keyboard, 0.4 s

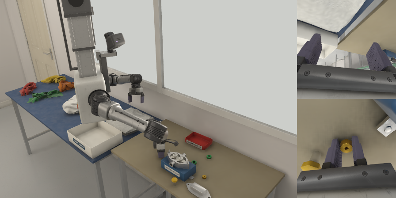R 17 1159 1501, 0 100 0, -3 0 -100, 24. L -154 983 1947, -5 94 -34, 92 -9 -39, 94. Base. Camera 1173, -3 45 89, 100 6 0

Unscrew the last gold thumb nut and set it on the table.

R> r1 z12
